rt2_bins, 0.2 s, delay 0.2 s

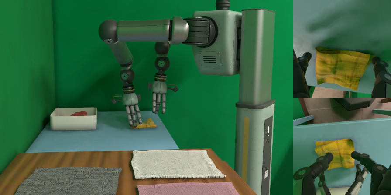R 359 76 86, 10 9 -99, -63 78 1, 37, tips 0 -28 145, 23 103 129, 0 27 146, -23 103 129. L 460 136 26, -9 -6 -99, 72 -69 -2, 126, tips 0 74 145, 23 -99 133, 0 -72 147, -23 -103 129. Base. Camera -614 1600 425, 55 -82 -15, -83 -56 0

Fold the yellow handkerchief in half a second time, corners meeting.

0 128 128 128 128 128 128 179 128 128 128 128 128 128 128 128 128 128 128 128 128 128 127 128 128 128 0 128 128 128 128 128 128 128 128 128 128 128 128 128 128 128
